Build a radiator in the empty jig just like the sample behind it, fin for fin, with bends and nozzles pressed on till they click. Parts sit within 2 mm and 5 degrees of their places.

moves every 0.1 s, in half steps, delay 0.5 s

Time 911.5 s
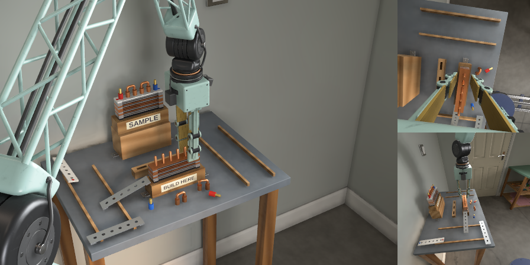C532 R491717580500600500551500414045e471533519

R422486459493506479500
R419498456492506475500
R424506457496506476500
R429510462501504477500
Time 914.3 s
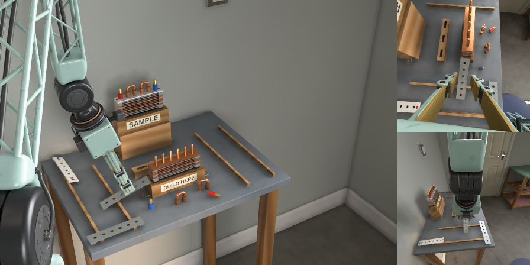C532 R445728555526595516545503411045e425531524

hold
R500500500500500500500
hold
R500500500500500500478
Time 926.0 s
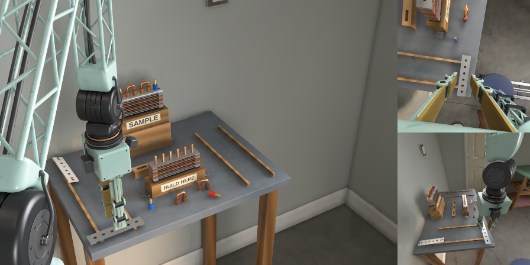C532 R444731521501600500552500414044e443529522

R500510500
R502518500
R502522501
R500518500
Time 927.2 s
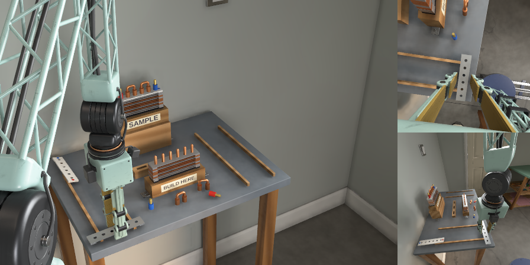C532 R444738521500600500552500414044e445535526

hold
hold
hold
R500492500
R500478500
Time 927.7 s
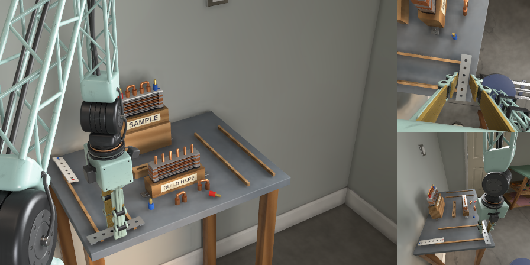C532 R444738521500600500552500414032e445535526

R507458511
R522440530
R535434549
R544436563
R546442569
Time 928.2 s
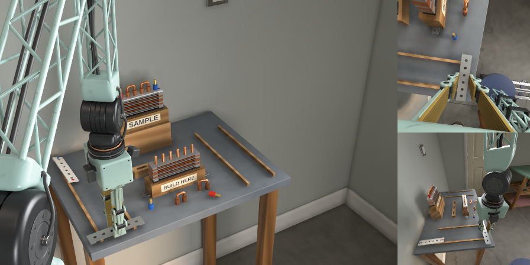C532 R444736521500600500552500414031e445533525

R550444572
R550448572
R551450574
R553452574501502498500
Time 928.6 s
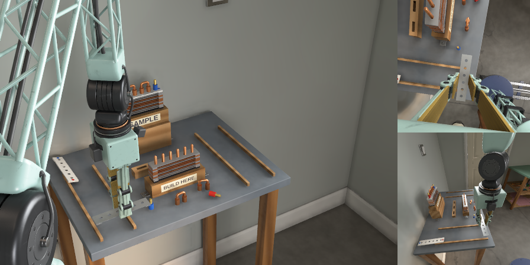C532 R450722530500600500552500415031e448521514

R553456574
R554460578
R554464580
R554478578
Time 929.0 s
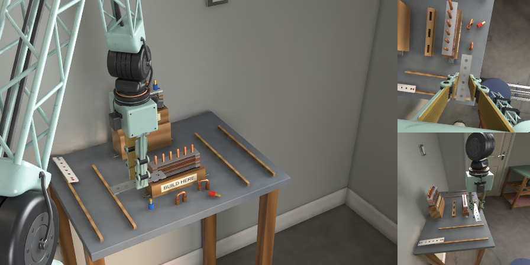C532 R461710546499600499552500414031e454515508

R551498574
R538518557
R520528532
R506528509
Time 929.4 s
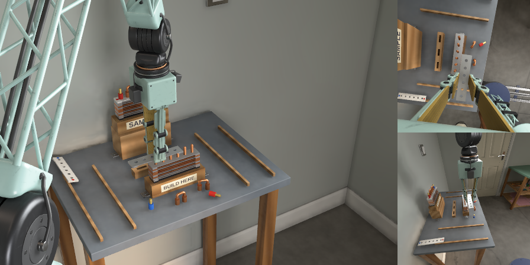C532 R473701563499600499551499414031e459514506

R502520501
R500510498
hold
hold
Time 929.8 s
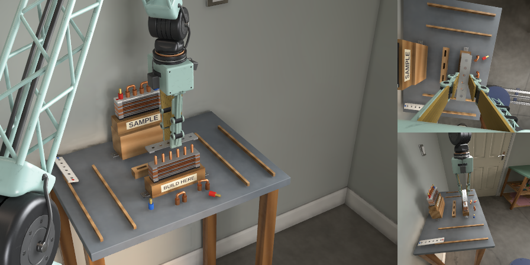C532 R481703574499600498551499414031e463521512

hold
hold
R500512500500502498500
R500522502501502496500
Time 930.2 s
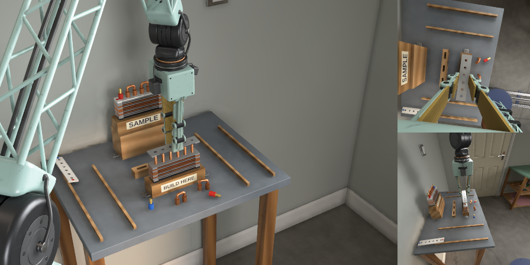C532 R481706575500600500551500414031e463522512

R500530502
R500530500
R500528500
R500526500
R500514498
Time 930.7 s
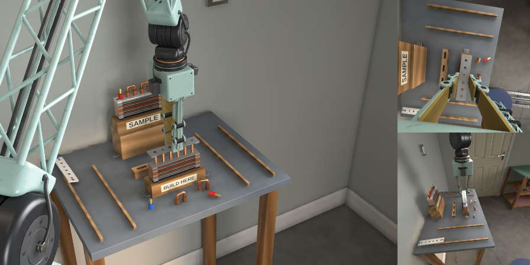C532 R481707575501600500550499414031e463524514

hold
R500500500
hold
R500500500500500500513
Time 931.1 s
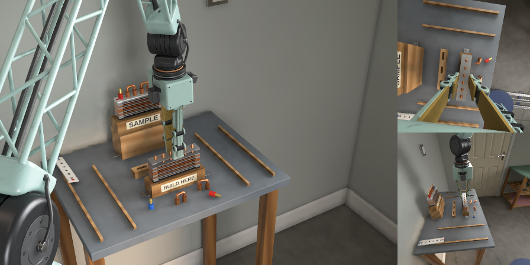C532 R481714575502600500550499414031e464528517

hold
R500500500500500498500
hold
R500498500
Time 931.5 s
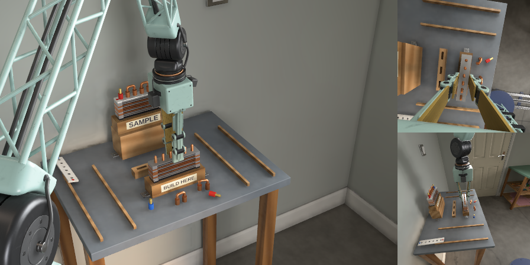C532 R481715575502600500550499414031e464528517

R500484500
R494468501500504500500
R474450504498516500500
R452444507494530501500
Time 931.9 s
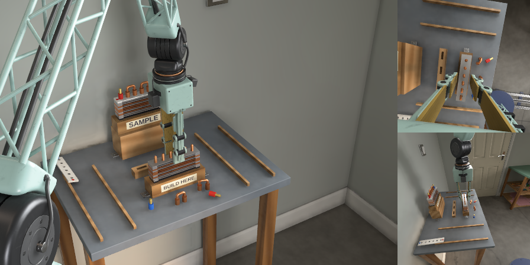C532 R481715575502600500550499414044e464528517

R425460514492540502500
R405488517492546502500
R394510520490548502500
R393518518490550502500
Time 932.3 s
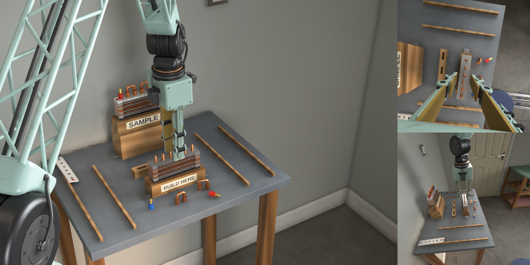C532 R480710575503600500548499412044e461524514

R397528517490554502500
R397532519493556504500
R397534519493554506500
R399536518493554506500
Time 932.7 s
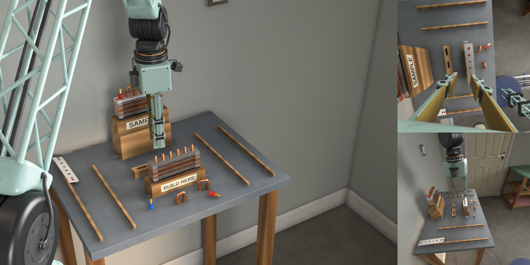C532 R463703578501600495519495402044e449523516

R401538516493556504500
R401542516493554506500
R403544517495552505500
R405548517495550505500
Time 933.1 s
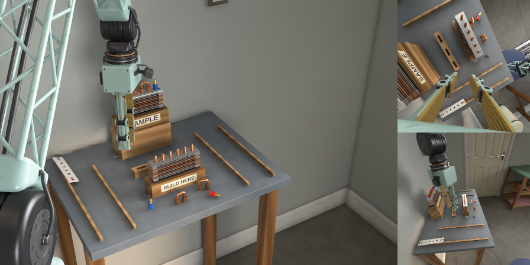C532 R441709582498599488478488403044e437530523

R409550514495546505500
R420552511497540505500
R444548507499530504500
R470538503499518504500
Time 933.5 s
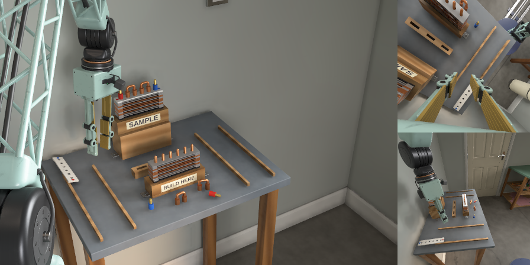C532 R419717585492598485442483421044e426540530

R488526501501508506500
R496514501
R500504498
hold
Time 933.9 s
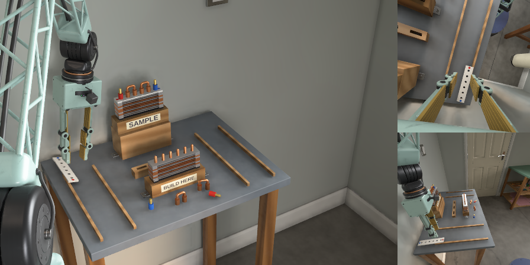C532 R401728588486598484420480444044e417549535

hold
hold
R494498510
R488498519
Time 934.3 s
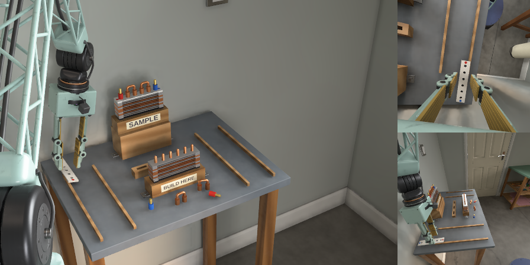C532 R398733588484597485417478449044e418552536

R484514520
R485532514
R489530507502500500500
R497514503502500500478
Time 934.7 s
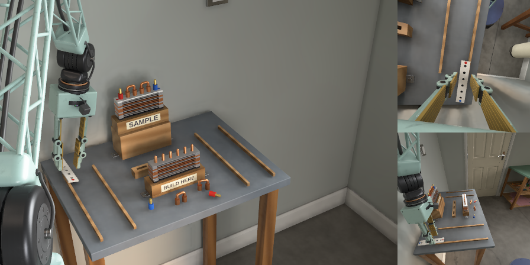C532 R398733588483597485417478449044e418552536

R500504500
hold
hold
R500498498
